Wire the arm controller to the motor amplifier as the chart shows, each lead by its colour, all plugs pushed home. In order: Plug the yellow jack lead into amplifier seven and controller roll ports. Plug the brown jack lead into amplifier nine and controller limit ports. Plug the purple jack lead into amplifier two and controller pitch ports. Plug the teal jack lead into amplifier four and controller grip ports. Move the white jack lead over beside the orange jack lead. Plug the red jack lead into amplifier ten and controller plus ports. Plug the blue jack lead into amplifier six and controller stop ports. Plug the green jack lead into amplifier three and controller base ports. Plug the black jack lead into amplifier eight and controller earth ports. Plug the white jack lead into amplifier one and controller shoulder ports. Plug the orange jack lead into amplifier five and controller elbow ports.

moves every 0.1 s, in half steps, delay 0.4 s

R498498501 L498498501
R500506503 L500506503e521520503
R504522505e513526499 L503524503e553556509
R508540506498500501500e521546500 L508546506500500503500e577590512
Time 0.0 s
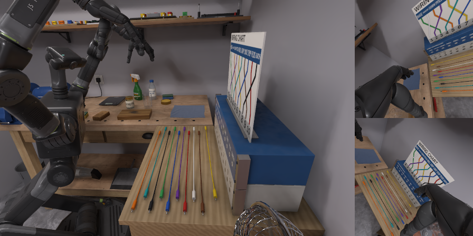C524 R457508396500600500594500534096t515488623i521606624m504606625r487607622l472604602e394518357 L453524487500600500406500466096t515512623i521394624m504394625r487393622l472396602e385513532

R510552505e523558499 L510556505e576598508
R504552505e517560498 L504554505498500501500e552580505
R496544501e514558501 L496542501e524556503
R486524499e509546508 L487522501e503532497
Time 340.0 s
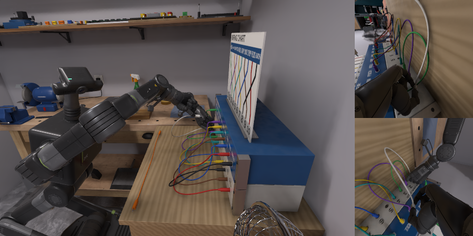C524 R518582442574555462524531592002t518534607i519556609m507546562r490543556l478542550e445551368 L543616478582558500511484598000t518464607i519444609m507455563r490457556l478458551e445585545

L496496498t500502500i500499501r500500502l500500504
L493492498m500500502
L484484500i500501500
R497498500 L470470502502500499500l501500499
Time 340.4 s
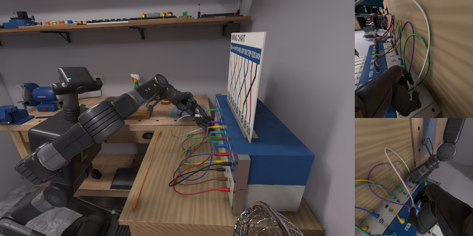C524 R518582442574555462524531592002t518534607i519556609m507546562r490543556l478542550e445551368 L542616478581558500511484598012t517472607i517434607m507456572r490460564l478460558e444585545

R498498504500498500500 L454454508504496499500
R501498510t502509496m500499501 L445440513510492499500
R503500516501496502500 L439430521516488500500l500500499
R504500520501494502500 L436422524521484500500e464446513
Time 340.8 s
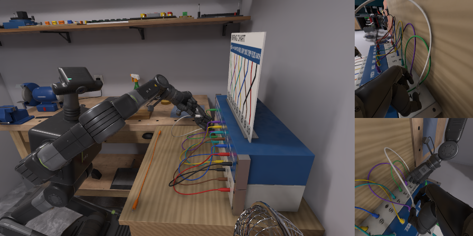C524 R518583442574555462524531592002t518534607i519556609m507546562r490543556l478542550e445551368 L540614478581558500511484598013t518473607i518434608m506456574r490460566l478461561e444584546

R507502523500494500500 L434420528523482502500
R507502526500494500500 L434420531521480500500
R508500530500492500500 L433430539516476500500
R510502539500492500500 L434444546508470501500
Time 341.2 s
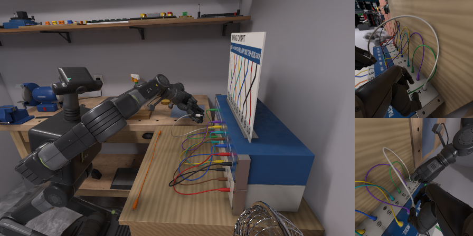C524 R519583444575556464522531593001t518534607i519556609m507545563r490543556l478542550e445552370 L530602482582557510505477597012t518472607i518434608m506456574r490460566l479461560e437579550

R511502543502490499500 L437456555501464502500
R514504549502488499500 L436464561497462500500
R515504548500488500500e517532547 L438466562496462498500
R515504548500488500500e514530549 L439468561496462498500
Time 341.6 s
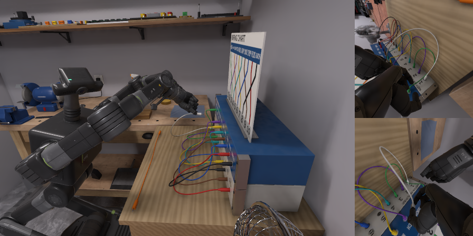C524 R521583451576556468517531593001t518534607i519556609m507545563r490543556l478542550e447554374 L517588490579554529491465593012t518472607i518434608m506456574r490460566l479461560e430570553

R517506541504490499500 L447472554496464498500
R525512532509492498500 L457478542497472500500
R536518517514496498500 L473484526497482500500e492510507
R542522503519498497500 L485492510e500510503
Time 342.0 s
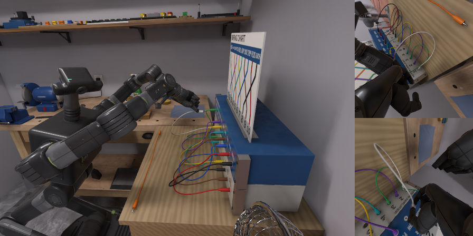C524 R524585461578556473510531594001t518534607i519556609m507545563r490543556l478542550e450559382 L504581503570555546467467588012t518472607i518434608m506456574r490460566l479461560e421570558

R539520496519498497500 L494496502500496500500
R527514492514498498500 L496496498
R515504495510500499500
hold
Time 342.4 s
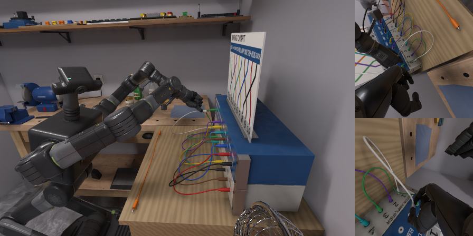C524 R530588467579558481506525597001t518534607i519556609m507545563r490543556l478542550e452564388 L496577511561556556452470582012t518472607i518434608m506456574r490460566l479461560e416571561

R497498500502500499500
hold
hold
R507496496500498500500
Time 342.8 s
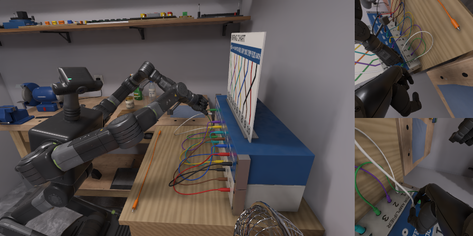C524 R536591467580559486505516599001t518534607i519556609m507545563r490543556l478542550e454569387 L496577511560556557451469582012t518472607i518434608m506456574r490460566l479461560e416571561

R515494495
R516496497t501508496i501492495
R511498498
R509496498i501493495
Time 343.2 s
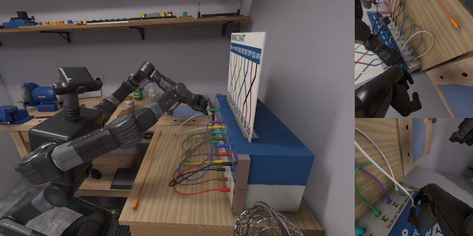C524 R536591467580558486505516599001t518534607i519556609m507545563r490543556l478542550e454569387 L496577512560556557451469582012t518472607i518434608m506456574r490460566l479461560e416571561

R505496496
hold
hold
hold
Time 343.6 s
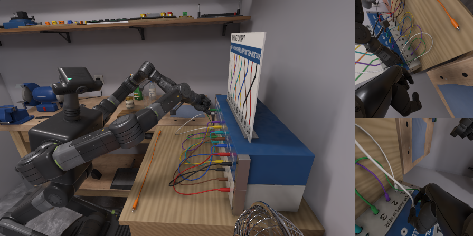C524 R539591467580558487504516599001t518534607i518556609m507545563r490543556l478542550e454571389 L496578512560556557451469582012t518472607i518434608m506456574r490460566l479461560e416571561

R499496498
R500498497
R503498497
R505498496
